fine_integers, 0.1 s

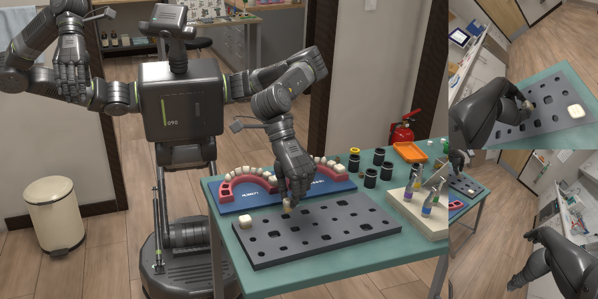R 379 -256 287, 0 0 -100, 100 0 0, 96, tips 15 -12 123, 21 106 124, 4 106 125, -13 107 122, -28 104 102. L 689 202 91, 0 -1 -100, -95 -32 0, 6, tips 15 -32 125, 16 -62 126, 6 -44 68, -10 -40 60, -21 -40 54. Base. Camera 1396 -35 617, -87 12 -47, 15 99 -4
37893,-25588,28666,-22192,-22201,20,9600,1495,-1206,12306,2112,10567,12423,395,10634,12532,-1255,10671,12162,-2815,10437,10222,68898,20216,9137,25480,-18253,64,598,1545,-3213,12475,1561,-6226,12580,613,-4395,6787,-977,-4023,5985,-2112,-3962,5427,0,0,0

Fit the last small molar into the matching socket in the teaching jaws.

37878,-25624,28622,-22194,-22192,20,9600,1492,-1200,12307,2112,10562,12425,393,10631,12533,-1256,10666,12164,-2816,10434,10224,64674,17242,10198,27602,-14934,-13,0,1696,-4461,12138,1732,-5016,12227,610,-4395,6567,-978,-4139,5718,-2098,-4038,5247,-3,19,2
